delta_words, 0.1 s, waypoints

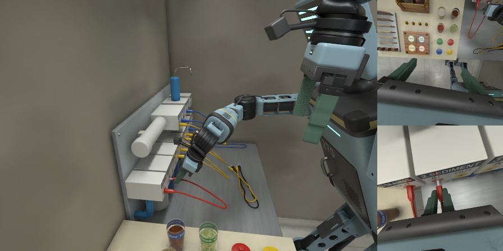R -56 508 691, -53 85 9, 15 -1 99, 13. L 193 132 331, -13 99 4, 32 0 95, 110. Base. Camera 693, -1 38 93, 100 3 0

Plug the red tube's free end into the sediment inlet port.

R left 26 away 4 tipaway 0 close 13 L tipaway 0 B500500500
